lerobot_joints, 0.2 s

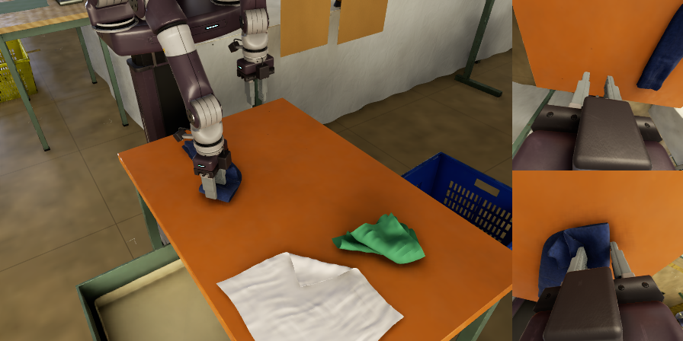R joints -3 68 20 58 4 35 -37, 541 -152 825, -3 4 -100, 61 -79 -5, 45. L joints -18 31 30 110 1 10 17, 360 90 922, -1 0 -100, 1 -100 0, 30. Torso joints 800. Base. Camera 1256 -465 1481, -67 41 -62, 54 84 -3
{"right_j1.pos": -3.4, "right_j2.pos": 67.7, "right_j3.pos": 20.1, "right_j4.pos": 58.4, "right_j5.pos": 3.7, "right_j6.pos": 35.4, "right_j7.pos": -37.0, "right_grip.pos": 48, "left_j1.pos": -18.2, "left_j2.pos": 30.6, "left_j3.pos": 29.8, "left_j4.pos": 110.1, "left_j5.pos": 1.0, "left_j6.pos": 9.6, "left_j7.pos": 17.5, "left_grip.pos": 32, "t1.pos": 799.9, "forward.pos": 0.0, "left.pos": 0.0, "turn_left.pos": 0.0}

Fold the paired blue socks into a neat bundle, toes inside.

{"right_j1.pos": -3.2, "right_j2.pos": 69.5, "right_j3.pos": 20.0, "right_j4.pos": 57.1, "right_j5.pos": 4.4, "right_j6.pos": 34.8, "right_j7.pos": -37.9, "right_grip.pos": 48, "left_j1.pos": -18.1, "left_j2.pos": 30.7, "left_j3.pos": 29.8, "left_j4.pos": 110.1, "left_j5.pos": 1.0, "left_j6.pos": 9.6, "left_j7.pos": 17.4, "left_grip.pos": 32, "t1.pos": 799.9, "forward.pos": -0.1, "left.pos": 0.1, "turn_left.pos": 0.0}
